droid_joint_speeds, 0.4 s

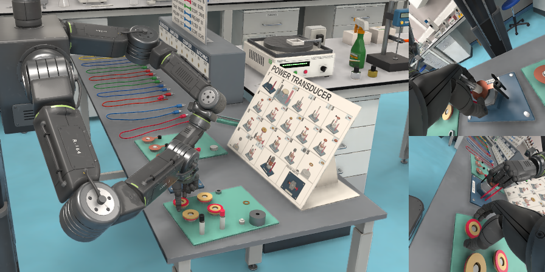R joints 3 54 -25 122 66 -60 -29, 375 -189 26, 0 0 -100, 42 91 0, 52, tips 13 7 104, 20 71 106, 5 71 105, -8 34 56, -18 33 50. L joints 84 4 -112 67 131 -77 -106, 423 -39 59, -3 6 -100, 93 37 -1, 21, tips 13 -16 91, 14 -61 92, 6 -38 54, -8 -35 49, -18 -34 44. Torso joints 784. Base. Camera 9 -1325 753, 32 85 -41, 94 -35 2

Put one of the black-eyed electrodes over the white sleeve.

[0.00, 0.00, 0.00, -0.01, 0.00, 0.00, -0.01, 0.44, 0.000, 0.015, 0.000, 0.000, -0.011, 0.000, 0.000, -0.014, 0.000, 0.000, 0.000, 0.000, 0.000, 0.000, 0.000, -0.01, -0.01, 0.00, -0.01, 0.00, 0.00, -0.01, 0.93, 0.000, 0.003, 0.002, -0.002, -0.006, 0.002, 0.000, 0.000, 0.000, 0.000, -0.003, -0.001, -0.001, -0.003, -0.001, 0.000, 0.000, 0.000, 0.000]
